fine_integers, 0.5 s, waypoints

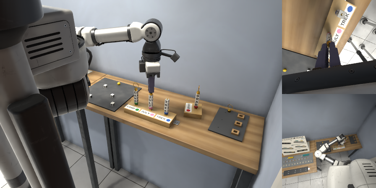R 611 26 924, 0 0 -100, -72 -69 0, 6. Base. Camera 50 -386 1323, 66 54 -52, 63 -77 -1
61067,2624,92442,28851,-12323,-16,568,0,0,0

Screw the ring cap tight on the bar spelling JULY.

60994,2645,92538,29455,-10790,-27,3268,-69,17,0
